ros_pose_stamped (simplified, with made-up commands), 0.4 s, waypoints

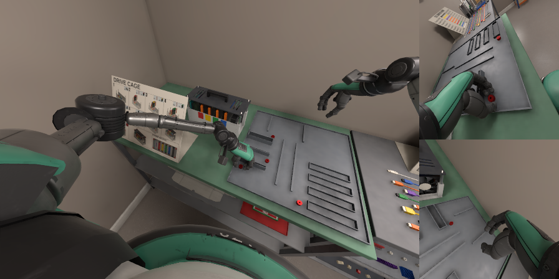R 609 -274 236, 0 -1 -100, 96 27 -1, 28, tips 15 25 124, 24 68 125, 7 68 125, -10 40 66, -21 39 60. L 418 -19 22, 0 0 -100, -16 99 0, 22, tips 15 -28 124, 24 -65 125, 6 -65 125, -10 -40 66, -21 -39 60. Base. Head 17 49. Camera 86 22 570, 61 19 -77, 28 -96 -1
right_pose: {position: {x: 0.6094, y: -0.2744, z: 0.2359}, orientation: {x: 0.605, y: 0.796, z: -0.005, w: 0.002}}
right_gripper: {position: 0.0277}
right_thumb: {thumb_x: 0.0149, thumb_y: 0.0255, thumb_z: 0.1240}
right_index: {index_x: 0.0238, index_y: 0.0680, index_z: 0.1253}
right_middle: {middle_x: 0.0066, middle_y: 0.0683, middle_z: 0.1255}
right_ring: {ring_x: -0.0098, ring_y: 0.0400, ring_z: 0.0659}
right_little: {little_x: -0.0214, little_y: 0.0388, little_z: 0.0597}
left_pose: {position: {x: 0.4175, y: -0.0194, z: 0.0225}, orientation: {x: -0.082, y: 0.997, z: 0.001, w: 0.002}}
left_gripper: {position: 0.0217}
left_thumb: {thumb_x: 0.0152, thumb_y: -0.0283, thumb_z: 0.1243}
left_index: {index_x: 0.0240, index_y: -0.0649, index_z: 0.1251}
left_middle: {middle_x: 0.0061, middle_y: -0.0650, middle_z: 0.1250}
left_ring: {ring_x: -0.0099, ring_y: -0.0400, ring_z: 0.0662}
left_little: {little_x: -0.0212, little_y: -0.0394, little_z: 0.0599}
base: {forward: 0.0000, left: 0.0000, turn_left: 0.000}
head: {pan: 0.288, tilt: 0.849}

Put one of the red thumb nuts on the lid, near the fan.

right_thumb: {thumb_x: 0.0151, thumb_y: 0.0250, thumb_z: 0.1240}
right_index: {index_x: 0.0238, index_y: 0.0674, index_z: 0.1252}
right_middle: {middle_x: 0.0066, middle_y: 0.0681, middle_z: 0.1255}
right_ring: {ring_x: -0.0099, ring_y: 0.0400, ring_z: 0.0657}
right_little: {little_x: -0.0210, little_y: 0.0393, little_z: 0.0594}
left_pose: {position: {x: 0.4176, y: -0.0197, z: 0.0183}, orientation: {x: -0.082, y: 0.997, z: 0.001, w: 0.002}}
left_gripper: {position: 0.0218}
left_thumb: {thumb_x: 0.0153, thumb_y: -0.0281, thumb_z: 0.1243}
left_ring: {ring_x: -0.0100, ring_y: -0.0398, ring_z: 0.0666}
left_little: {little_x: -0.0210, little_y: -0.0394, little_z: 0.0600}
base: {forward: 0.0000, left: -0.0001, turn_left: 0.000}
head: {pan: 0.287, tilt: 0.847}
